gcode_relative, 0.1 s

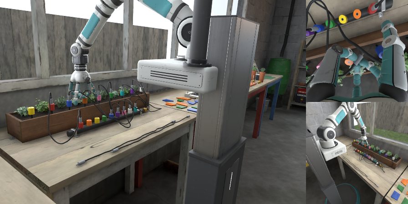R 630 131 148, 1 -1 -100, 94 34 0, 10, tips 0 -13 132, 90 -30 145, 7 11 133, -7 10 131, -91 -30 145. Base. Camera -383 826 455, 59 -77 -25, -78 -62 5

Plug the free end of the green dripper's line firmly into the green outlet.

G91 G1 X-9.8 Y-9.5 Z15.1 A-2.6 B-1.0 C0.0 S0.0
